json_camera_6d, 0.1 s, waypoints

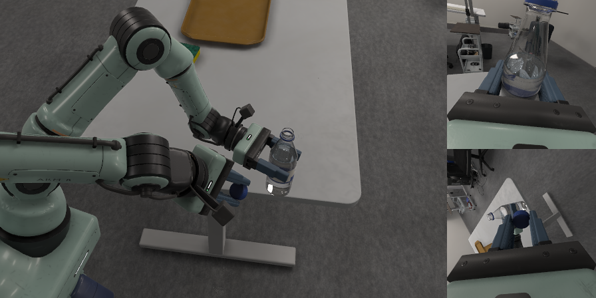R 20 70 737, 55 23 80, -46 89 6, 30. L 149 36 972, 87 45 -22, -49 68 -54, 59. Camera 929, 0 -63 -78
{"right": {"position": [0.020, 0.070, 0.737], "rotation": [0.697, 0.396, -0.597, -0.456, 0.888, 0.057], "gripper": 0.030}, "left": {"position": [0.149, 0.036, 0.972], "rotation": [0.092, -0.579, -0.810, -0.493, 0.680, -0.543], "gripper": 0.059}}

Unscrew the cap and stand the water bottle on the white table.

{"right": {"position": [0.023, 0.057, 0.742], "rotation": [0.616, 0.471, -0.631, -0.428, 0.873, 0.233], "gripper": 0.000}, "left": {"position": [0.171, 0.004, 1.012], "rotation": [0.089, -0.579, -0.810, -0.494, 0.681, -0.541], "gripper": 0.056}}
